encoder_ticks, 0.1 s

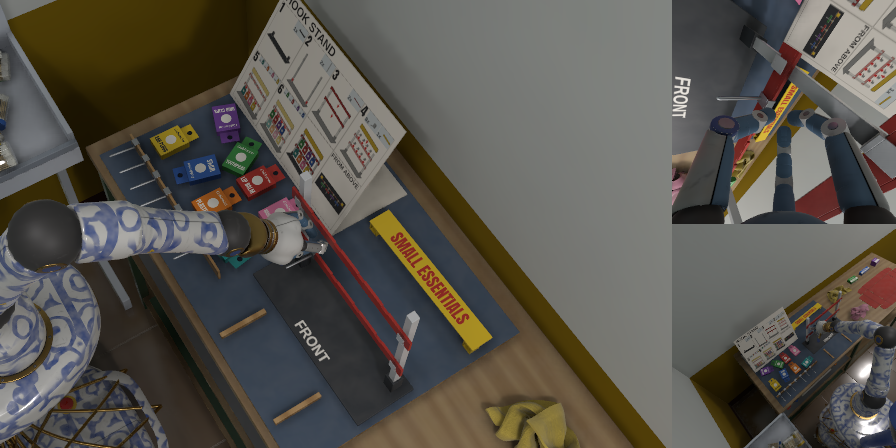R joints 50 26 36 115 -9 4 -14, 606 -138 199, 66 0 -75, 75 2 66, 15, tips 0 -20 147, 11 7 146, -11 7 146. Torso joints 585. Base. Camera 158 -778 1674, 30 38 -87, 84 -54 5
2618,2349,2459,3362,1940,2092,1887,15,0,-20,147,11,7,146,-11,7,146,585,0,0,2048

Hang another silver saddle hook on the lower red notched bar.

2620,2349,2462,3361,1940,2094,1886,20,0,-18,146,15,9,146,-16,9,146,585,0,0,2048
